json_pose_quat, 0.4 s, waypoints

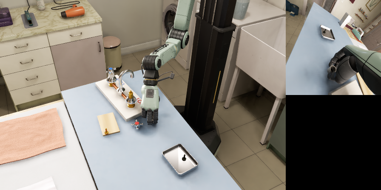R 528 392 23, 0 0 -100, 56 83 0, 20, tips 19 33 149, 32 71 151, 8 73 150, -13 48 74. Base. Camera 1003 1190 957, -36 -67 -65, -88 47 0
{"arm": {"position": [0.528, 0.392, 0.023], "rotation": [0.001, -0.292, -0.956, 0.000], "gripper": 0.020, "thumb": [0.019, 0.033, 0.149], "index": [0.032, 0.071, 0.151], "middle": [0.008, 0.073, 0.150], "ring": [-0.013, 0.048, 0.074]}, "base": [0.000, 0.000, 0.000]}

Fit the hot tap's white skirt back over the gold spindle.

{"arm": {"position": [0.529, 0.390, 0.041], "gripper": 0.007, "thumb": [0.020, 0.045, 0.146], "index": [0.030, 0.063, 0.148], "middle": [0.008, 0.067, 0.147], "ring": [-0.013, 0.050, 0.069]}}
